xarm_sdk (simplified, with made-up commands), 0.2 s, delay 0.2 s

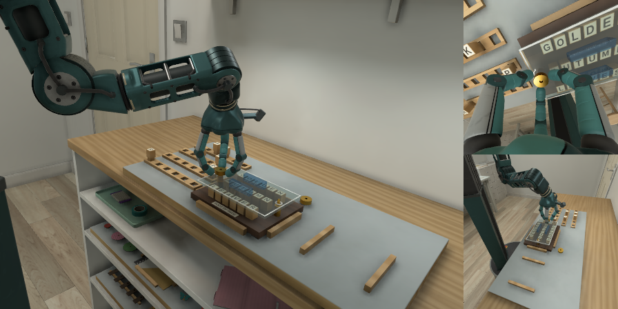R 296 -331 84, 0 -1 -100, -100 -3 0, 31, tips 0 -23 152, 20 12 152, -21 12 152. Base. Camera -396 -437 402, 92 11 -37, 14 -99 6
arm.set_servo_cartesian([295.9, -331.2, 84.2, 179.8, -0.5, -88.0])
arm.set_gripper_position(176)
arm.move_thumb(0.0, -23.3, 152.0)
arm.move_index(20.3, 11.7, 151.9)
arm.move_middle(-20.8, 12.0, 152.3)
base.move(0.0, 0.0, 0.0)

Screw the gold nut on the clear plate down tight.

arm.set_servo_cartesian([295.6, -331.4, 84.0, 180.1, -0.1, -86.3])
arm.set_gripper_position(153)
arm.move_thumb(0.0, -20.3, 152.0)
arm.move_index(18.4, 10.3, 151.9)
arm.move_middle(-17.8, 10.5, 152.3)
